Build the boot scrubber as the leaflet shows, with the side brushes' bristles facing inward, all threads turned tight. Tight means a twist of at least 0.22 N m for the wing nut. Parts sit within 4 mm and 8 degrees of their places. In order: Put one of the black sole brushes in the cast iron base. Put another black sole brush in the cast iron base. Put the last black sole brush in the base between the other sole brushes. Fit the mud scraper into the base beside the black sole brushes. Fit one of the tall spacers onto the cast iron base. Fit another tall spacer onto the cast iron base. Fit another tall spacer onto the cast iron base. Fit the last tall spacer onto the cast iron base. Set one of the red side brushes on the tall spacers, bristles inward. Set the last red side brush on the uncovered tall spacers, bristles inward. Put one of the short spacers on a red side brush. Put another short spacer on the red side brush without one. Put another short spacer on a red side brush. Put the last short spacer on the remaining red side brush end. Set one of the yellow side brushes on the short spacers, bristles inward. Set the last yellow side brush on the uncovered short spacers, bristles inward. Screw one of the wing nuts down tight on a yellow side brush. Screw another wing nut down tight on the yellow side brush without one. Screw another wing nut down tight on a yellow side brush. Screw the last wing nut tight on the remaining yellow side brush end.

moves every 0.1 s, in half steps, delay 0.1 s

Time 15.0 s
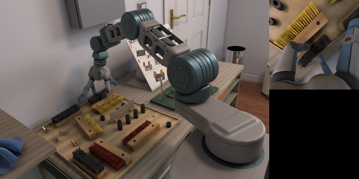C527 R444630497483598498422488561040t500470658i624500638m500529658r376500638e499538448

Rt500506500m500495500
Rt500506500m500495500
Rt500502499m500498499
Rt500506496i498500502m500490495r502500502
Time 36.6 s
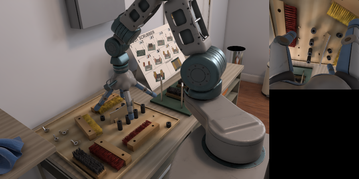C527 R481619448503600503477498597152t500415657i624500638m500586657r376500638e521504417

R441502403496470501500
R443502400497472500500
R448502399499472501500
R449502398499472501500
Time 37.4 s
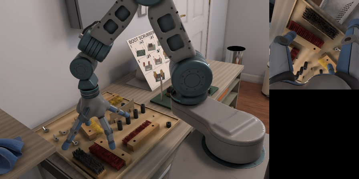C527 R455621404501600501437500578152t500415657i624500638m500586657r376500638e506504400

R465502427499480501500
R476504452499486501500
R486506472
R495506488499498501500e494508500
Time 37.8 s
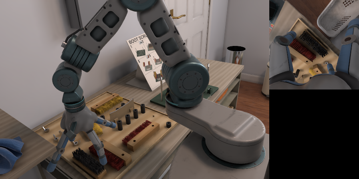C527 R448621388500600500426500568152t500415657i624500638m500586657r376500638e499505393

hold
hold
hold
hold
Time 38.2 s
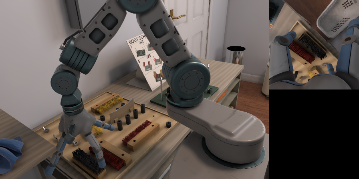C527 R447622386500600500426500567152t500415657i624500638m500586657r376500638e498506393

R503516500500498500500
R504532499
R504538499
R501530499
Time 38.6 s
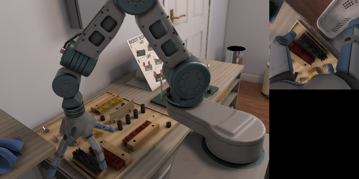C527 R448625386500600500425500566152t500415657i624500638m500586657r376500638e496507392

R500516500
hold
R500500500
hold
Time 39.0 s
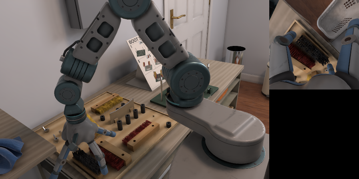C527 R448629386500600500425500566152t500415657i624500638m500586657r376500638e494509392

hold
Rt500505500m500495500
hold
Rt500505500m500495500
Rt500505500m500495500
Rt500505500m500495500
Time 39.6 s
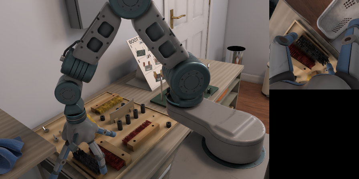C527 R448629386500600500425500566142t500420657i624500638m500581657r376500638e494509392

Rt500505500m500495500
Rt500505500m500495500
Rt500505500m500495500
Rt500502501m500497501
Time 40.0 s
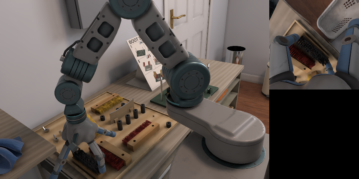C527 R448629386500600500425500566131t500426657i624500638m500576657r376500638e494509392

Rt500507501i498500502m500488502r502500502
Rt500512501i495500505m500480502r505500505
Rt500514501i493500506m500477501r507500506
R501490501i493500506r507500506
R501472501i493500506r507500506
R512454513t500514500i493500505r507500505
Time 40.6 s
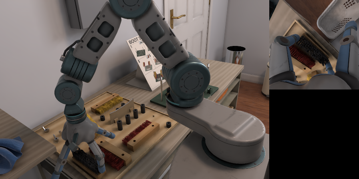C527 R448629386500600500425500566129t500427658i619500643m500574658r381500643e494509392

R532442533i494500504r506500504
R552446553
R567458569i494500504r506500504
R573470577i493500504r507500504
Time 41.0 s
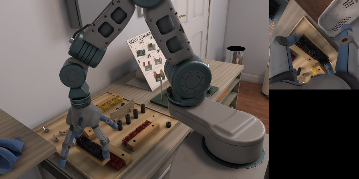C527 R454618393500600500425500566128t500427657i610500649m500575658r390500649e507503396

R575472578
R576472577
R576472577501502499500i496500502r504500502
R575474578i495500502r504500502
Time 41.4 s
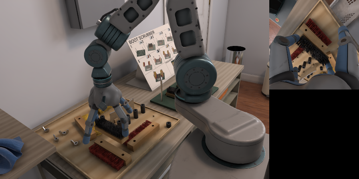C527 R469612409499600500425500566128t500427657i604500653m500575658r396500653e525500403

R575474578
R575472578i496500502r504500502
R575472578
R576472577
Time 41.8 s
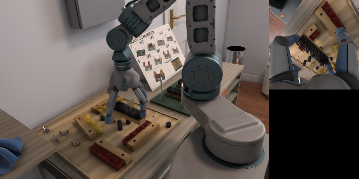C527 R485606425499600500426499567128t500427657i599500655m500575658r400500655e541499405

R575472578
R575472578e546500507
R575472578e541500509
R575472578
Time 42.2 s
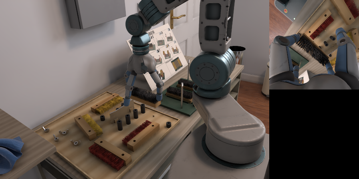C527 R501600442499600500426500567128t500427657i598500656m500575658r402500656e553499406

R573472577
R573474577
R575474578
R575472578
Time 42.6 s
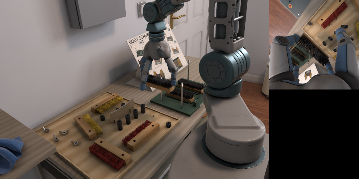C527 R517594458500600500426500567128t500427657i598500656m500575658r402500656e559499408

R575472578
R575472578
R575474578
R575478578
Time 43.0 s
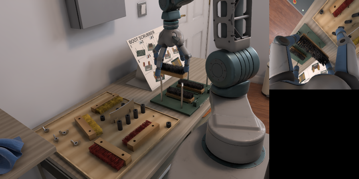C527 R533588475500600500426500567128t500427657i598500656m500575658r402500656e562499413

R575488578
R565514568
R547548549
R528576529501502499500
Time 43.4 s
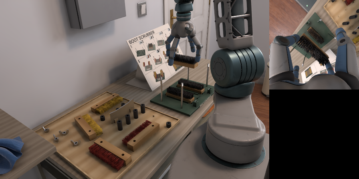C527 R549587491500600499426500567128t500427657i598500656m500575658r402500656e564502424

R511588512e505520536
R500592503
R499592499
R499588499
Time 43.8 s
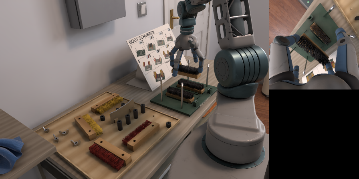C527 R552604495500600499426500567128t500427657i598500656m500575658r402500656e565506432

R499580499
R499564499
R497546497
R499526499
